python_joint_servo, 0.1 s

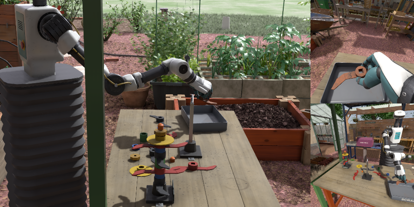R joints 36 12 71 8 -62 46, 668 -322 135, 31 39 -87, 77 -64 -1, 19, tips 14 23 124, 16 69 125, 7 45 63, -10 43 56, -22 41 51. Torso joints 448. Base. Camera -560 -2064 788, 46 83 -31, 88 -48 1
arm.servo_j([0.628, 0.208, 1.240, 0.147, -1.075, 0.798])
arm.gripper.move(0.019)
arm.move_thumb(0.014, 0.023, 0.124)
arm.move_index(0.016, 0.069, 0.125)
arm.move_middle(0.007, 0.045, 0.063)
arm.move_ring(-0.010, 0.043, 0.056)
arm.move_little(-0.022, 0.041, 0.051)
torso.move(0.448)
base.move(0.000, 0.000, 0.000)

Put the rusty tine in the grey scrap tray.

arm.servo_j([0.632, 0.184, 1.144, 0.125, -0.977, 0.803])
arm.gripper.move(0.003)
arm.move_thumb(0.017, 0.043, 0.119)
arm.move_index(0.019, 0.048, 0.118)
arm.move_ring(-0.011, 0.043, 0.056)
arm.move_little(-0.021, 0.041, 0.052)
